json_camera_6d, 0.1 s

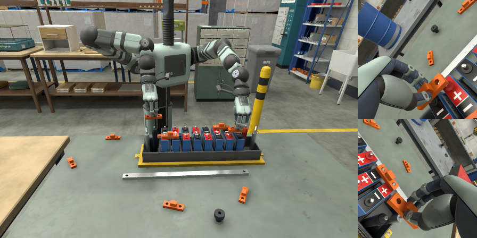R -103 -24 828, -3 88 47, 19 46 -87, 9, tips 12 28 104, 20 49 105, 5 50 105, -8 35 48. L 233 28 812, -1 89 47, -5 -47 88, 9, tips 13 -27 105, 20 -49 105, 6 -49 106, -9 -36 47. Base. Camera 572, 2 -88 -47
{"right": {"position": [-0.103, -0.024, 0.828], "rotation": [0.982, -0.064, 0.176, 0.186, 0.463, -0.867], "gripper": 0.009, "thumb": [0.012, 0.028, 0.104], "index": [0.020, 0.049, 0.105], "middle": [0.005, 0.050, 0.105], "ring": [-0.008, 0.035, 0.048]}, "left": {"position": [0.233, 0.028, 0.812], "rotation": [-0.999, 0.011, -0.048, -0.048, -0.465, 0.884], "gripper": 0.009, "thumb": [0.013, -0.027, 0.105], "index": [0.020, -0.049, 0.105], "middle": [0.006, -0.049, 0.106], "ring": [-0.009, -0.036, 0.047]}, "base": [0.000, 0.000, 0.000]}

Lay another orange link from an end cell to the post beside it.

{"right": {"position": [-0.083, -0.007, 0.847], "rotation": [0.997, -0.020, 0.075, 0.076, 0.467, -0.881], "gripper": 0.000, "thumb": [0.014, 0.044, 0.098], "index": [0.018, 0.041, 0.102], "middle": [0.004, 0.042, 0.102], "ring": [-0.008, 0.035, 0.048]}, "left": {"position": [0.233, 0.029, 0.813], "rotation": [-0.999, 0.013, -0.047, -0.047, -0.463, 0.885], "gripper": 0.000, "thumb": [0.015, -0.045, 0.098], "index": [0.018, -0.041, 0.102], "middle": [0.005, -0.038, 0.101], "ring": [-0.009, -0.036, 0.047]}, "base": [0.000, 0.000, 0.000]}
